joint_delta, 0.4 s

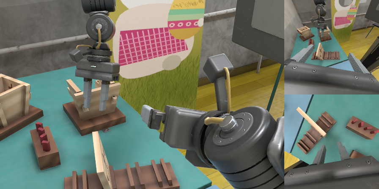R joints 97 47 -115 114 -49 -10 -69, 521 -242 176, 25 28 -93, 68 -73 -4, 38. L joints 65 47 -55 104 -59 36 -142, 480 129 340, -19 -91 -38, -92 30 -25, 110. Torso joints 776. Base. Camera 719 486 617, -37 -79 -48, -90 43 0

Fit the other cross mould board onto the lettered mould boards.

R466429527403550613346500 L500500500499500501499500 B500500500
